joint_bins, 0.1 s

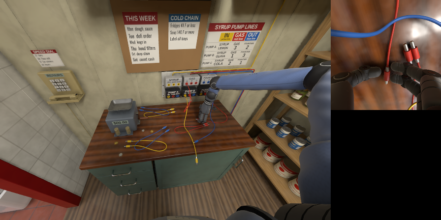R joints 100 52 -122 94 -61 11 -30, 774 -406 904, -2 15 -99, -95 30 6, 21, tips 0 -23 159, 15 21 160, -15 21 160. Torso joints 782. Base. Camera 141 -19 1606, 75 -10 -65, -13 -99 0

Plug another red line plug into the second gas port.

128 128 128 128 128 128 128 19 128 128 128 128 128 128 128 128 128 128 128 128 128
